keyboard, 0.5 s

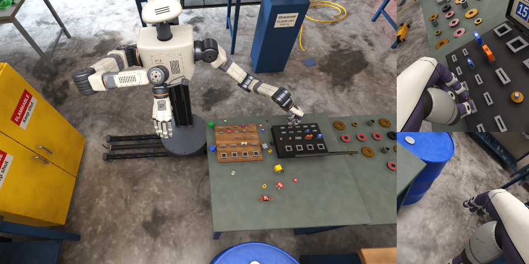R -158 800 508, 0 100 0, 5 0 -100, 96, tips 15 -12 123, 21 106 124, 4 106 125, -13 107 122, -28 104 102. L 489 1052 654, 1 98 -20, -100 0 -4, 0, tips 15 -38 124, 16 -60 127, 6 -43 74, -10 -40 66, -21 -39 60. Base. Camera 2019, -3 86 50, 100 4 0

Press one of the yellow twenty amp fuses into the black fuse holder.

L> r7 index 0 4 -1
